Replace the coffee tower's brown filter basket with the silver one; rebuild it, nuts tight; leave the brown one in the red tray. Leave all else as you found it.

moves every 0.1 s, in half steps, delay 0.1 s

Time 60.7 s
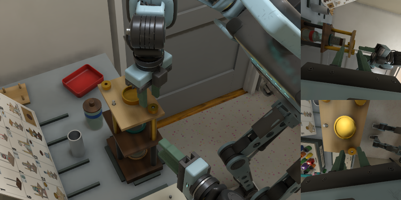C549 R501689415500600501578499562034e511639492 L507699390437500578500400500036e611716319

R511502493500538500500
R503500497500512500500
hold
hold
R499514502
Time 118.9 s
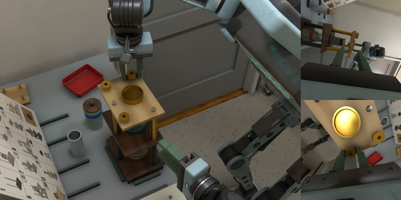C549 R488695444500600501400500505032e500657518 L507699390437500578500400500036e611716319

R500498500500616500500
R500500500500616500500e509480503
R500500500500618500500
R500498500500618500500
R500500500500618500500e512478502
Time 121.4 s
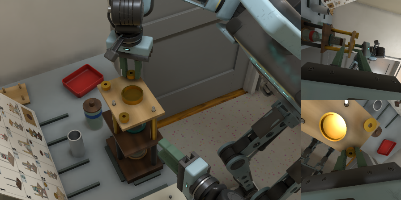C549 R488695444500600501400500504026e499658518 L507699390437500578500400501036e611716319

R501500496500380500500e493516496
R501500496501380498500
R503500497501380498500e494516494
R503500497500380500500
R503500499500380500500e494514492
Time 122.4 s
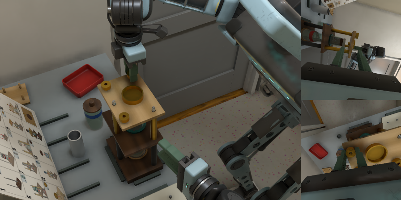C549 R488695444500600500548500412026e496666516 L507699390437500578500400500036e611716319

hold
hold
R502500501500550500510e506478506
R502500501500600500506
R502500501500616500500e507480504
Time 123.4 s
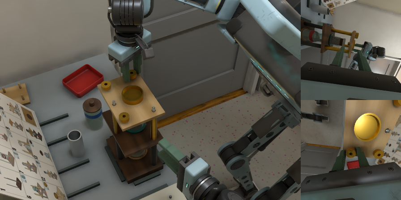C549 R488695444500600500418500443032e499659518 L507698390437500578500400500036e611716319

R500498500500618500500e508480503
R500500500500618500500
R500500500500616500500e509480503
R500502500500616500500
R500498500500618500500e509480503
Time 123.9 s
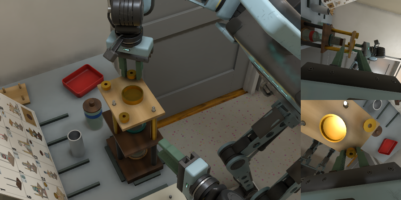C549 R488695444500600501413500549032e501654519 L507699390437500578500400500036e611716319

R500498500500618500500
R500500500500618500500e512478502
R500500500500618500500
R500500500500616500500e512478502
R501500498500618500500
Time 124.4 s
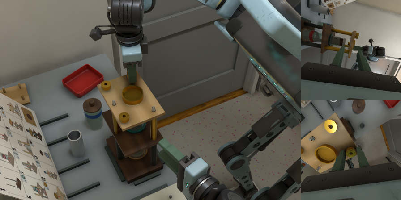C549 R488695444500600501507499600032e504648519 L507698390437500578500400500036e611716319

R501500498500618500500e515476501
R500500500500608500487
R500498500500568500500
hold
hold
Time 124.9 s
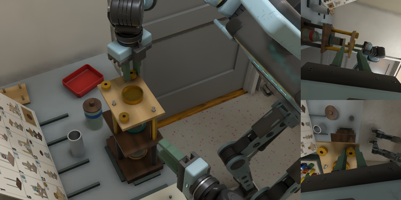C549 R488695444501600501574499568024e506644519 L507698390437500578500400500036e611716319

R500498500499492502492
R500500500499452502500
R500500500500408500500
R498500499498388499500
R498500499498386499500e487522500
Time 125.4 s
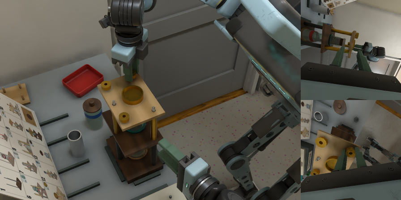C549 R488695444500600501524499597024e504649519 L507698390437500578500400500036e611716319

R499500497500386500500
R499500497500386500500
R499500497498386499500e490520499
R501500498500386500500
R501500498500386500500e492516497
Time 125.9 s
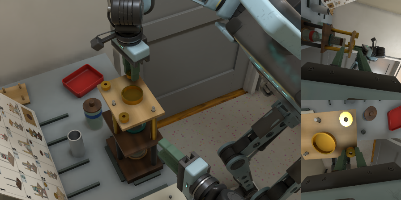C549 R488695444500600501425499566024e501654519 L507698390437500578500400501036e611716319

R501500498498386499500
R501500496500386500500
R501500496500384500500e493516496
R501500496501384498500
R501500496501386498500e494514494
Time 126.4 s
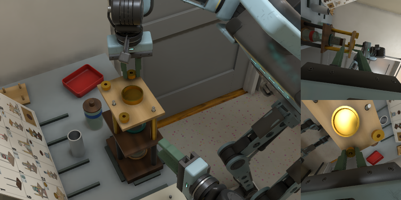C549 R488695444500600500407500464024e499659518 L507699390437500578500400501036e611716319

R501500496500386500500
R501500498500384500500e495514496
R503500499501384498500
R503500499501386498500
R501500498500386500500e495514496
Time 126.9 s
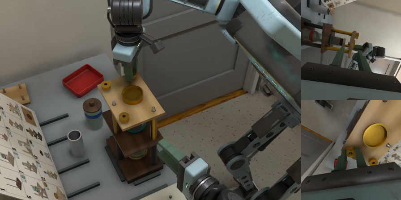C549 R488695444500600501478501402024e497663517 L507699390437500578500400500036e611716319

R503500499500386500500
R503500499500386500500e497510497
R502500501501394498500
R502500501501434498500
R502500501500476500500
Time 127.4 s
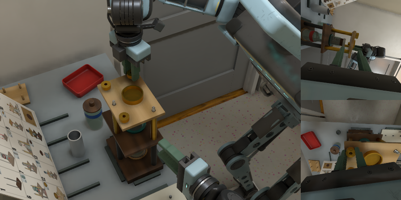C549 R488695444500600501573500432024e496667516 L507699390437500578500400500036e611716319

hold
hold
hold
R502494501e503490503
R502490501e506480502
hold
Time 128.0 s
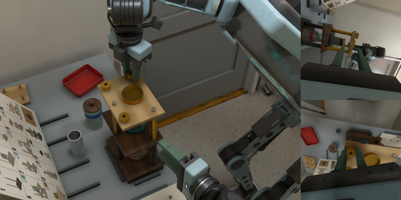C549 R488694444500600500575500433024e496665516 L507699390437500578500400500036e611716319

hold
hold
R498486499500514500500e506480500
R493474496500530500500e511466498
R479478488500538500500e509472486
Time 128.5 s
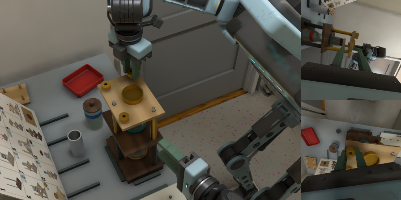C549 R487691443500600501569500428024e498661516 L507699390437500578500400500036e611716319

R463492483500542500500e503488478
R463510483500534500500e498502480
R473524487500522500500e496508486
R484528492500512500500
R494528498
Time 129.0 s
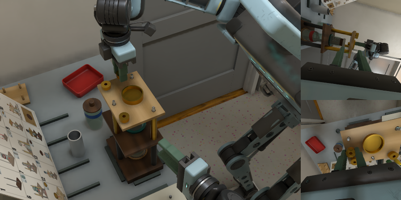C549 R480693440501600501545501411024e497661511 L507699390437500578500400500036e611716319

R498518499
hold
hold
hold
R500500500500500500510 L487498519
R500498500500502500500 L473496542
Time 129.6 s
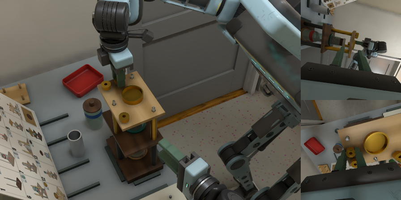C549 R479696439500600501544501410024e497662512 L507698390437500578500400500036e611716319

R500484500500512500500 L461494559
R502470501500528500528 L456492567
R503472497499560502500 L457494564
R504480493499590502500e510476497 L462496555e446474517
R507482492500604500500e511472493 L463498547
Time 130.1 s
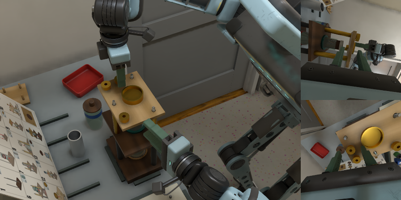C549 R480691439500600501512501401062e499658510 L496697407437500578500400500036e593712324

R508482490498608499500e511472493 L464498545
R508484490500608500500 L468500540
R510486491500608500500 L475500531500500500464
R511486487500606500500e511478491 L486502516
R509486486500606500500e514472490
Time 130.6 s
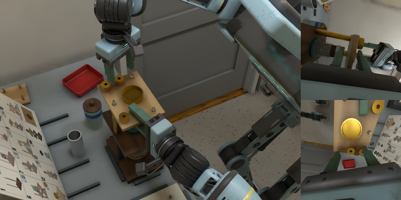C549 R482686436500600500421500438062e501651508 L488697417437500578500400500027e584709330

R511484487500608500500e514474490
R510486489500608500500e514476490
R508488488500608500500e514478490
R509488486500608500500e516476491
R511488487500602500500e516476491
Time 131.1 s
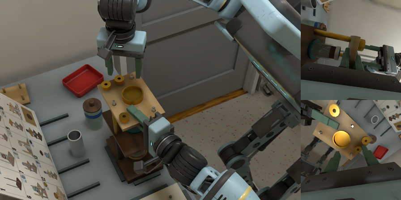C549 R484683433500600501407500536062e505644505 L487697417437500578500400500010e583708330

R510488489498592499500e515478492
R507490492500576500500e513482492
R504494493500560500500e511486493
R502496494500534500500
hold
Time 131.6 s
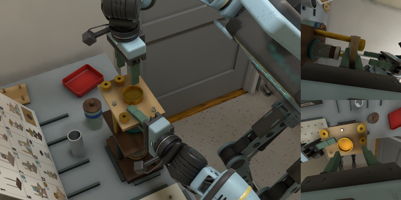C549 R486680430500600500455500589062e509640503 L487697417437500578500400500010e583708330

R500500500
hold
L500498500
L500490500
L500480500
L502470501
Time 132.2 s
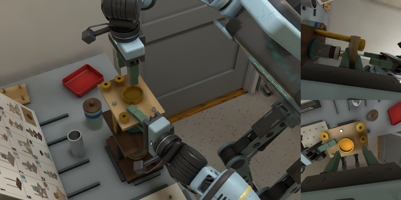C549 R486680430500600501456499590062e509640503 L487695417437501578500400501010e583706329

L502468501
L500466500
L500466500
L500478500
hold
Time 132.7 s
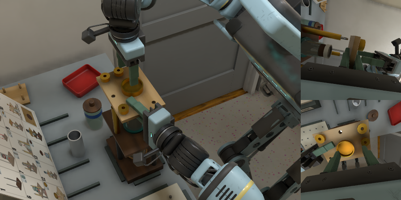C549 R486680430500600501456499590062e509640503 L487688417437501578500400501010e582701328

hold
L502498501504500501500
hold
hold
hold
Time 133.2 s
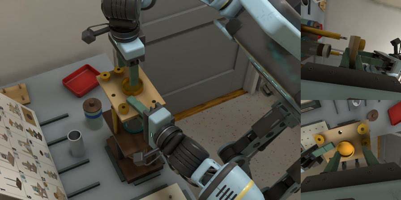C549 R486680430500600501456499590062e509640503 L488688417437500578500400500010e582701328

hold
L512498479
L526498454
L538498431e556524471
L546498421e568524468
L549496413e574528470
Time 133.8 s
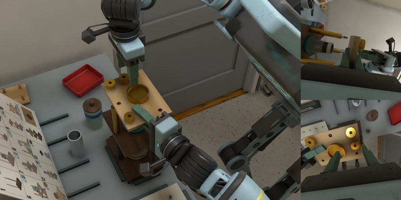C549 R486680430500600501456500590062e509640503 L493688408437500578500400500010e590704324

R502504501 L549498411e574526474
R503522497 L549498411e572522480
R505544491e483524501 L549498413e571518484
R505566485e473540497 L548498415e568512485
R506574481 L544498420e563510490
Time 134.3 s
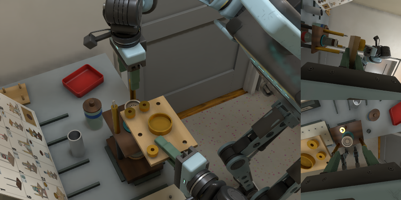C549 R487687429500600501455500590062e505645503 L508688382437500578500400500010e614710317

R507562485 L535498436
R506544489 L526498454
R501524496 L512498477
hold
hold
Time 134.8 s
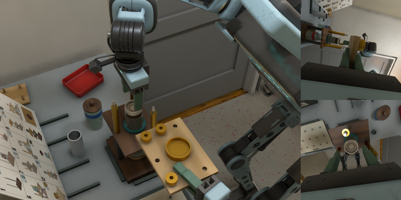C549 R489700426500600501455500590062e503649502 L515688368437500578500400500010e622711316

hold
hold
hold
R502520501
R504542501
R501548503
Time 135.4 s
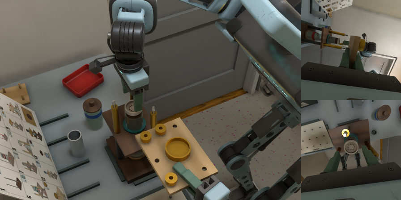C549 R489701426500600500455500590062e503649502 L514688369437500578500400500010e622711316

R499540502
R500522500
hold
R502500501
R502500501500500500479
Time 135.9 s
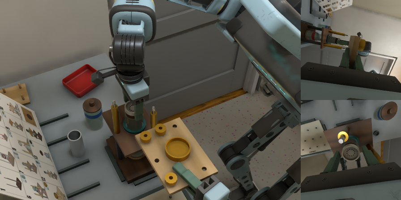C549 R489710426500600500455500590062e501653503 L514688369437500578500400500010e622711316

hold
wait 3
R500500500500500500491
hold
hold
R500476500
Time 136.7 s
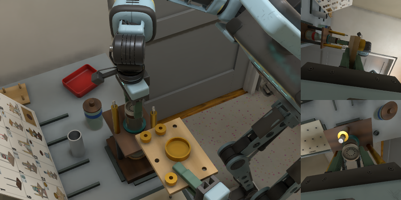C549 R489710426500600500455500590047e501653503 L514688369437500578500400500010e622711316

R497452503500498500500e511478499
R490446511500494500500e511478506 L502496501
R478458522500492500500e506486513
R459488535500492500500
R444516546500492500500
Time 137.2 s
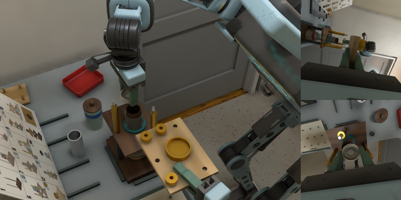C549 R485699429500600500451500587047e503649504 L515688369437500578500400500010e622711316

R438542553500490500500
R439554555500488500500
R447560558500488500500e489532545
R453562562499490502500e492532550
R464564568499488502500e493536557
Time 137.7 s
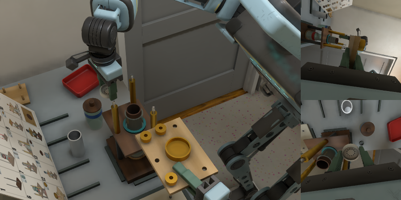C549 R469712444501600500443500582047e499658515 L515688369437500578500400500010e622711316

R471564573500488500500e499530559
R481562576500490500500
R491560577500490500500
R497562577502488501500
R500566576502488501500
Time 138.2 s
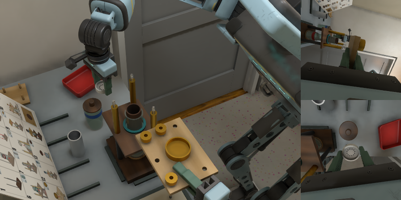C549 R463732467500600500433500574047e499669536 L515688369437500578500400500010e622711316

R502570570500488500500
R502578562500488500500e514534547
R502582545500490500500e507530528
R500582530500490500500e503530516
R499568516e498526506
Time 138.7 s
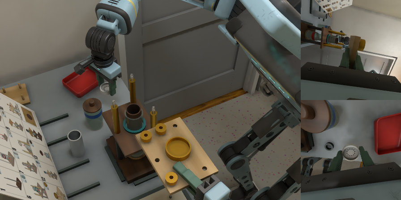C549 R464753482500600500425500567047e502678546 L515688369437500578500400500010e622711316

R500550506500496500500e496516499
R500524500e497508495
hold
R500498500
hold
hold
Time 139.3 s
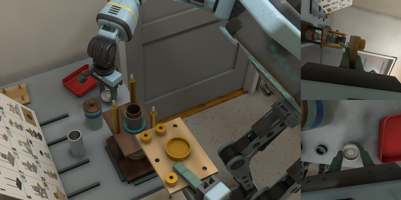C549 R464760483500600500424500565047e502681546 L515688369437500578500400500010e622711316

R500504500
R500510500
R500512500
R500510500
R500510500
